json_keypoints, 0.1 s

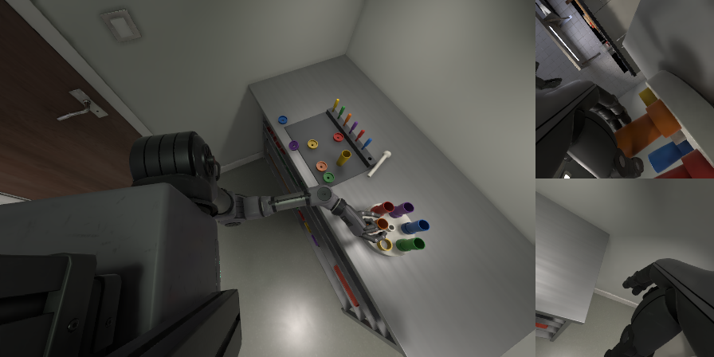R 486 -386 1226, 0 0 -100, 100 0 0, 96, tips 15 -12 123, 26 105 124, 5 106 125, -16 106 122, -40 102 103. L 571 112 962, 99 -14 -2, 14 99 0, 45, tips 15 -16 124, 23 -76 126, 5 -76 125, -12 -41 58, -27 -38 53. Base. Head 81 66. Camera 169 59 1617, 6 40 -91, 99 -15 0
{"right": {"points": [485.9, -386.1, 1346.2, 427.9, -386.0, 1226.2, 543.9, -386.1, 1226.2], "thumb": [15.0, -12.0, 123.1], "index": [25.9, 105.4, 124.4], "middle": [5.0, 106.3, 125.3], "ring": [-16.1, 106.2, 121.7], "little": [-39.7, 102.0, 103.2]}, "left": {"points": [451.8, 128.1, 964.3, 575.1, 143.7, 961.8, 566.2, 79.5, 961.5], "thumb": [14.6, -15.9, 124.2], "index": [23.1, -75.7, 125.6], "middle": [5.0, -76.0, 125.2], "ring": [-11.6, -41.1, 58.3], "little": [-27.3, -38.3, 52.5]}, "base": [0.0, 0.0, 0.000], "head": [1.422, 1.153]}

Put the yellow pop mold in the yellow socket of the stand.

{"left": {"points": [451.4, 128.7, 964.9, 574.9, 145.8, 962.4, 565.6, 78.5, 962.1], "thumb": [14.6, -14.9, 124.2], "index": [23.6, -78.3, 125.5], "middle": [5.0, -78.1, 125.2], "ring": [-11.6, -39.6, 64.2], "little": [-27.3, -36.8, 57.6]}, "base": [0.0, 0.1, 0.000]}
